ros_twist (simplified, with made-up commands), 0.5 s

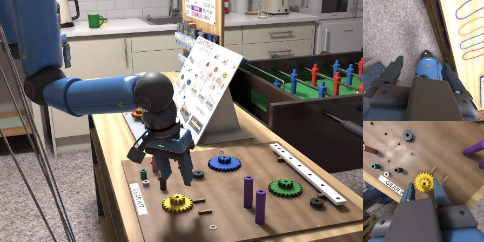R 261 -474 87, 31 15 -94, 44 -90 0, 45. L 350 538 154, 0 0 -100, 60 -80 0, 94. Base. Camera -214 -1207 524, 52 78 -34, 83 -56 -3

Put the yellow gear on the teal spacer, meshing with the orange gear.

right_twist: {linear: {x: 0.000, y: 0.000, z: -0.087}, angular: {x: 0.00, y: 0.00, z: 0.06}}
right_gripper: {position: 0.045}
left_twist: {linear: {x: 0.000, y: 0.000, z: 0.000}, angular: {x: 0.00, y: 0.00, z: 0.00}}
left_gripper: {position: 0.094}
cmd_vel: {linear: {x: 0.000, y: 0.000}, angular: {z: 0.000}}
